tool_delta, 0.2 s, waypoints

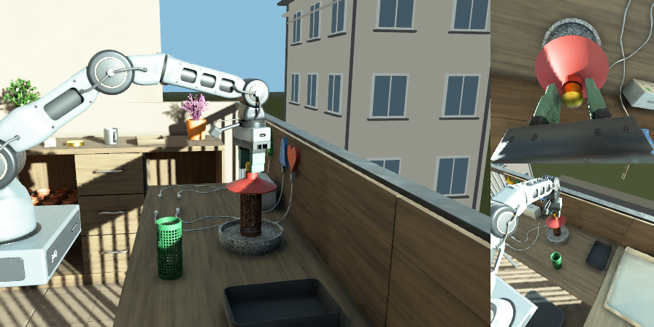R 17 238 1056, 0 100 1, -54 -1 84, 40. Camera 456, 0 22 98, 100 -1 0

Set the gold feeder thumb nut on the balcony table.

R500500500500500500460
